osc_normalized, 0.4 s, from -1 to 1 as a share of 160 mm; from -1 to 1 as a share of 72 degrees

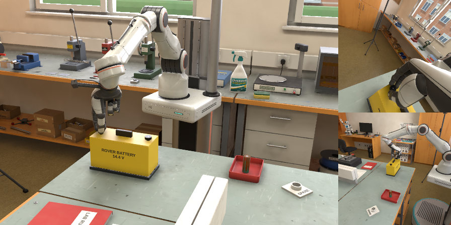R 646 33 156, 1 -1 -100, -69 -72 0, 14, tips 23 50 175, 34 84 178, 9 86 177, -14 60 80, -31 60 72. Base. Camera 1650 928 686, -81 -48 -33, -52 85 2

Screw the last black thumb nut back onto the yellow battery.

[0.006, -0.011, 0.002, -0.002, 0.000, -0.639, 1.00, -0.006, -0.016, 0.007, 0.001, 0.004, 0.006, 0.002, 0.007, 0.001, 0.002, 0.008, -0.006, 0.000, 0.000, 0.000, 0.000, 0.000, 0.000]
